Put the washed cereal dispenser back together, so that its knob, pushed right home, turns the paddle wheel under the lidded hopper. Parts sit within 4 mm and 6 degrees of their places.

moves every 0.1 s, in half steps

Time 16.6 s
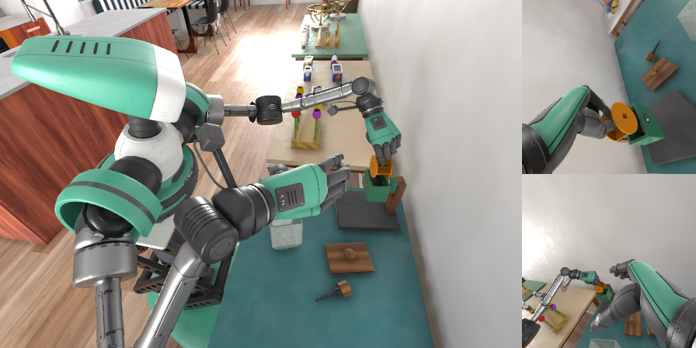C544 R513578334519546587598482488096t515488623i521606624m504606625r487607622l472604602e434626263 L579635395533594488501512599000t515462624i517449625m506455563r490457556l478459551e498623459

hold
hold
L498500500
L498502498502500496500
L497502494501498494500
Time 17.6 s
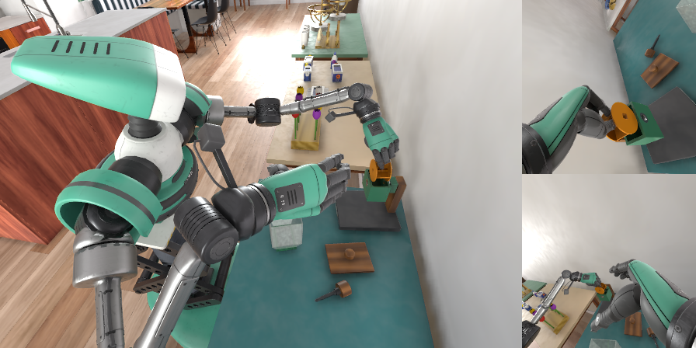C544 R513578334519546587598482488096t515488623i521606624m504606625r487607622l472604602e434626263 L579638394537592489500511599000t515462624i517449625m506455563r490457556l478459551e497625460

L500510500
L500510500
L498510500
L498512500
L500512500
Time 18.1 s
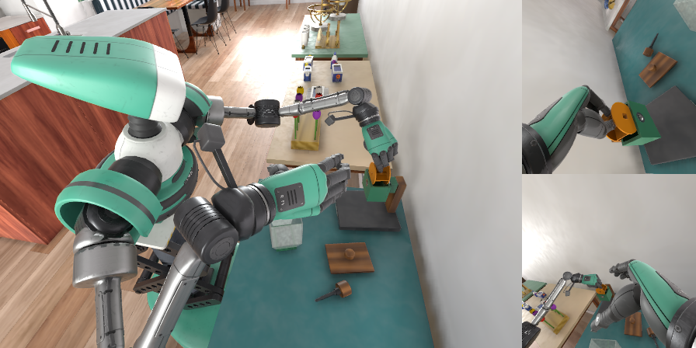C544 R513578334519546587598482488096t515488623i521606624m504606625r487607622l472604602e434626263 L579641394537592489500511599000t515462624i517449625m506455563r490457556l478459551e496627460

L500510500
L500510500
L498510500
L500510500
L500510500
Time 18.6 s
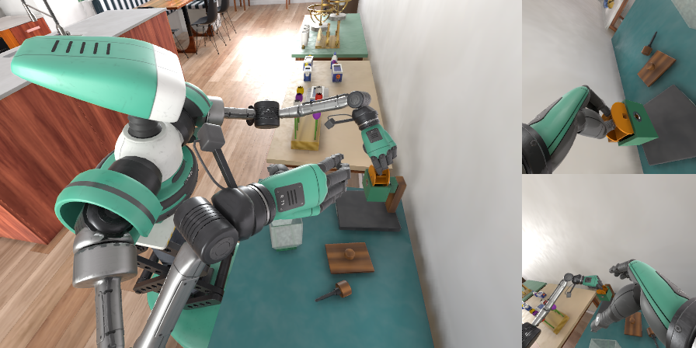C544 R513578334519546587598482488096t515488623i521606624m504606625r487607622l472604602e434626263 L579644394537592489500511599000t515462624i517449625m506455563r490457556l478459551e496628461

L500510500
L498510500
L498510500
L500510500
L500510500
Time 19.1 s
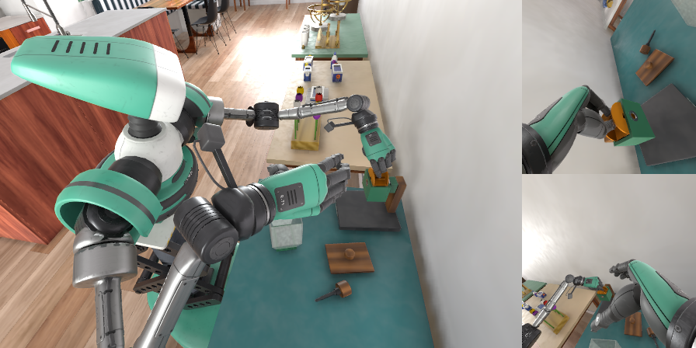C544 R513578334519546587598482488096t515488623i521606624m504606625r487607622l472604602e434626263 L579647394537592489501511599000t515462624i517449625m506455563r490457556l478459551e495629461

L500510500
L498512500
L498512502
L500510500
L500510500
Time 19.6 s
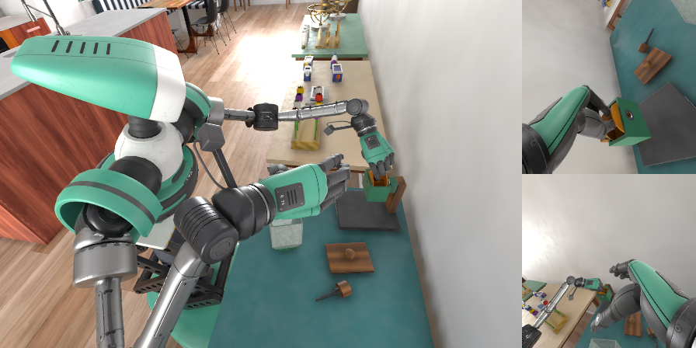C544 R513578334519546587598482488096t515488623i521606624m504606625r487607622l472604602e434626263 L579650394537592489500512599000t515462624i517449625m506455563r490457556l478459551e495631461

L500510500
L498510500
L500510500
hold
L500504500
hold
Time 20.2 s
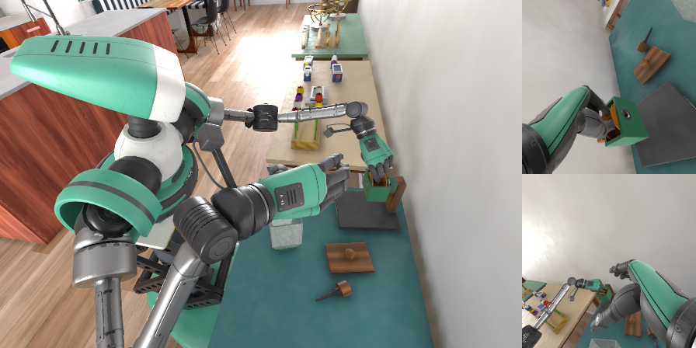C544 R513578334519546587598482488096t515488623i521606624m504606625r487607622l472604602e434626263 L579652394537592489501512599000t515462624i517449625m506455563r490457556l478459551e494632461

hold
L498502500t501493498i501506498
Lt500498500i500501500
Lt500501500i500499500
L498498500t501502500i500499500
L494482503t501502500i500498500
L488462505t500502500i499495500
